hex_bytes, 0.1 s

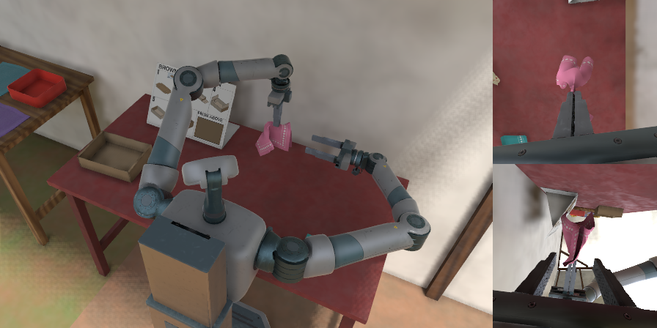R 284 1149 1276, -91 0 41, -41 0 -91, 71. L 143 1092 1339, 0 100 0, 40 0 91, 2. Base. Camera 2158, 1 70 71, 100 -2 0

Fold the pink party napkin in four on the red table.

8067FF865800800800788800800800800800800FFF800800800
